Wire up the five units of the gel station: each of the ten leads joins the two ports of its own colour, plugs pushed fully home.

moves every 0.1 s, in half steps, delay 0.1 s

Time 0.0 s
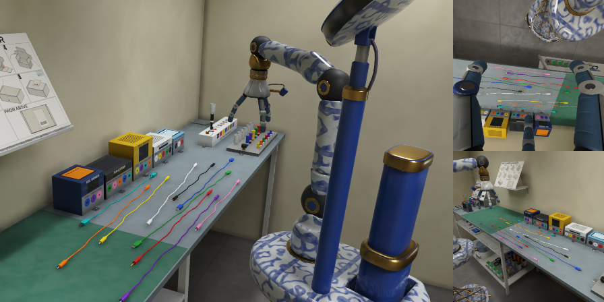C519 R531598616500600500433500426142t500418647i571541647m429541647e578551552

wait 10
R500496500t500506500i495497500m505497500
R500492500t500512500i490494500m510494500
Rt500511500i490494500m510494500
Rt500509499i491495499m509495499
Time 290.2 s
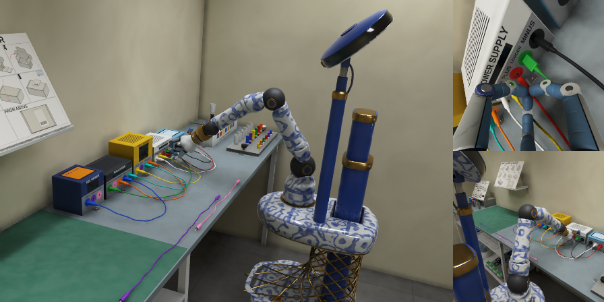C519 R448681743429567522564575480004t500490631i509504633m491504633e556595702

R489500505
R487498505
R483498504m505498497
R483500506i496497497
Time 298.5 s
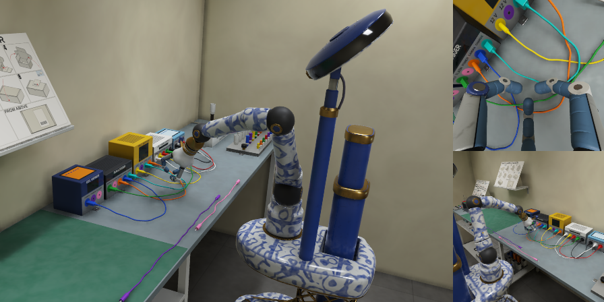C519 R456672663452583529585552493023t500480633i517510633m483510633e552592605

R595500477513492455500
R595500479511490455500
R595502477510490453500
R593506477510492453500e520514470
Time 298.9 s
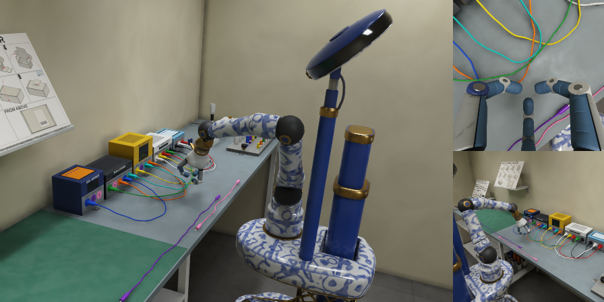C519 R480672658481592536598518504023t500480633i517510633m483510633e558597593

R589518478508492453500
R583532480505490454500
R562544483504492464500
R539546491503496478500
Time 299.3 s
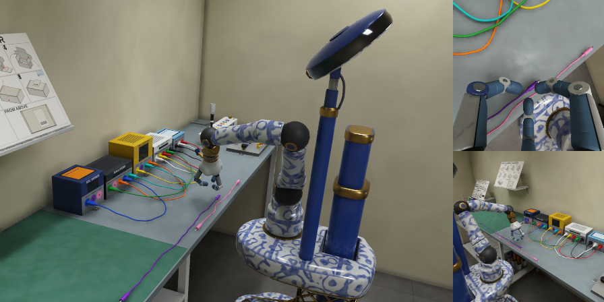C519 R498676653506591540599489511023t500480633i517510633m483510633e562600587

R519538496499498488500
R506526499
R502514500e496498503
R500506500e500498504
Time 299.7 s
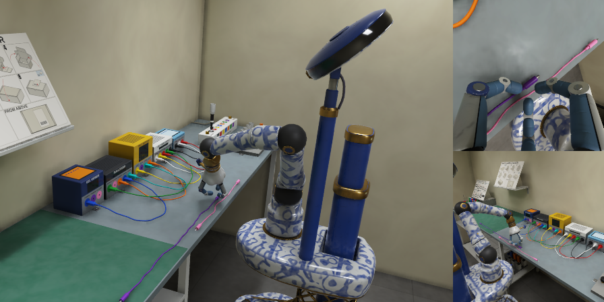C519 R504684652515590541597478513023t500480633i517510633m483510633e560601585

Re500498502
hold
R500500500
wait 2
R502508502502502500500t500503500i497498500m502499500
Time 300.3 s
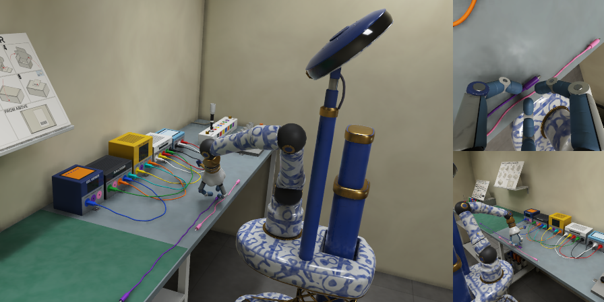C519 R504685652515590541597478513023t500480633i517510633m483510633e559601586

R503516504502504500500t500502499i497498498m502499499
R503518504t500503499i496498498m504498498
R504518502t500499500i499500500m501500500
R502516500t500501499i497499499m503499499
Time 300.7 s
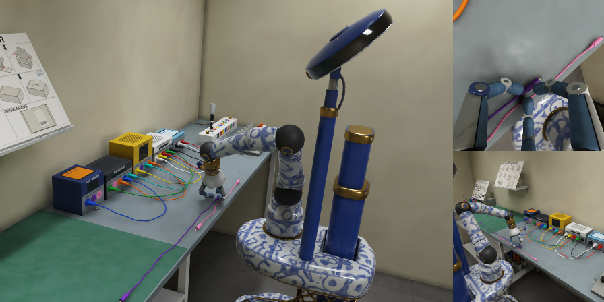C519 R504687653515590542597478511019t500482632i515508632m484509632e558602585

R500512500t500501501i501500501m500500501
Rt500501500i499499500m501499500
Rt500502499i497498499m502498499
Rt500502500i499500501m501499501
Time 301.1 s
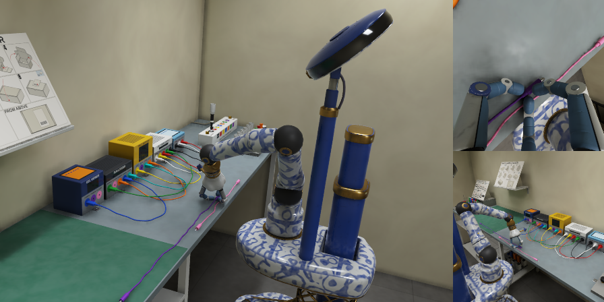C519 R504690653516590542597478511016t500483632i514507631m487508631e557602585

Rt500504501i497499502m503498502
Rt500504501m503498501
Rt500504501i497499502m504497501
Rt500503500i497498501m502498500
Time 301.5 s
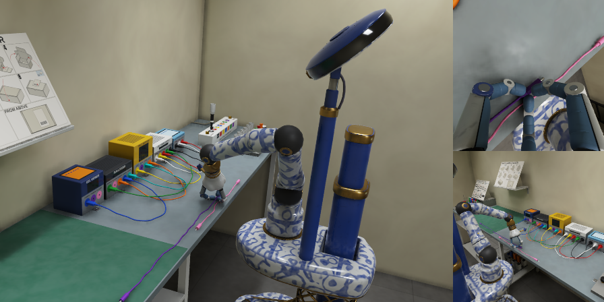C519 R504690653515590542597478511010t500487633i512507631m489507633e557602585

Rt500502498i498499499m503498498
Rt500503497i496498498m505497496
R500500502
R500492502m504497497
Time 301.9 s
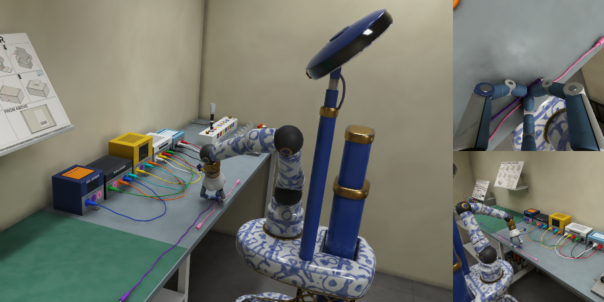C519 R504690653515590542597478511006t500489632i510506630m491506633e557602585

R500486500t500503499i499499501m503497498
R500482500t500502499
R500478500
R500478500e509492509
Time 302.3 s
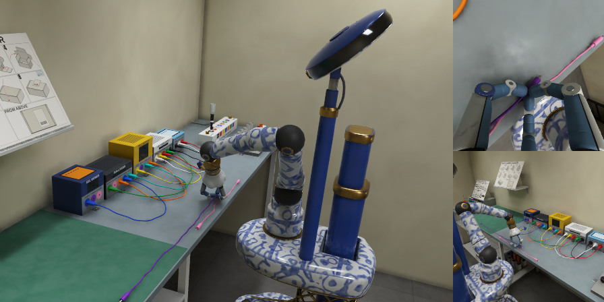C519 R504687653515590541597478511005t500489632i508505631m491506633e558602585

R500478500e509492509
R500480500e508496503
R500488500e502500500
hold
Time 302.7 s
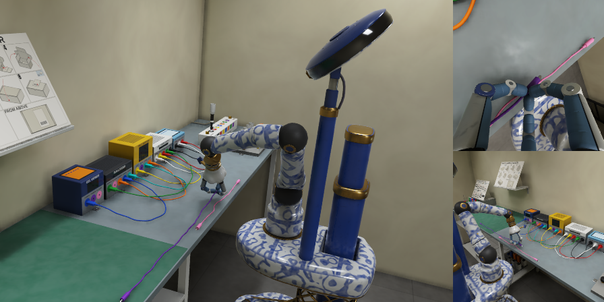C519 R504683653515590541597478511005t500489632i508505631m491506633e560601586

hold
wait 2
R498482504498490500500
R491464507496476502500
R472462519494464501500
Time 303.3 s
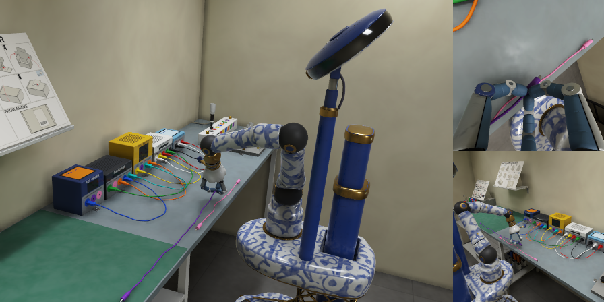C519 R504681653514590541596478514005t500489632i508505631m491506633e562600587

R448468530496456502500
R433478538498452504500e492466566
R431488542500452504500e487468573
R428494544502452504500e481472572
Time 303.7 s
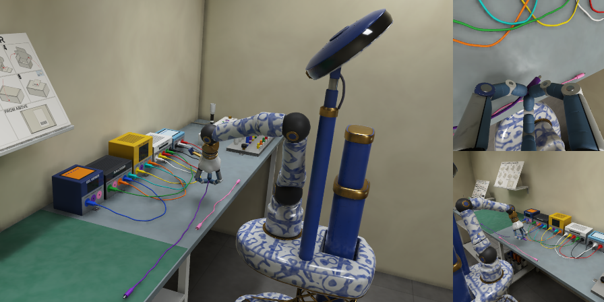C519 R494674659500591540587480545005t500489632i508505631m491506633e563593598

R427498542503450504500t500503498i499500499m504498497e479476572
R426500544505450507500e478482570
R426500544507452507500e476488564
R427500542511452505500m503497497
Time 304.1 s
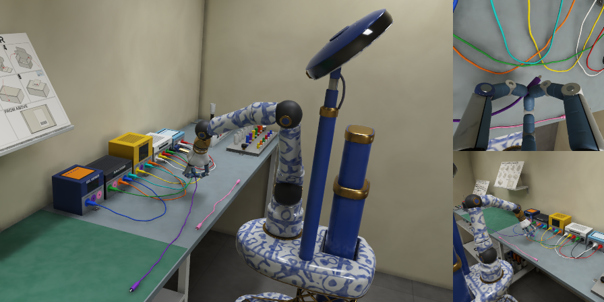C519 R479673667486591539569481570004t500489632i508505630m491506633e558588614

R424500543513452506500
R426500544513454508500
R426500544515454508500
R426500544519454506500
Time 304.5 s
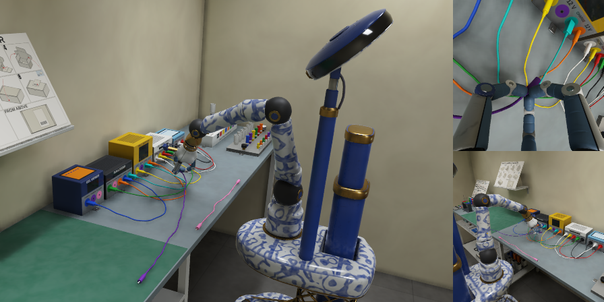C519 R461673678467586538537475590004t500489632i508505630m491506633e550588622

R428504544519454506500
R428510544521456507500
R428516544521460509500
R440526533515472506500
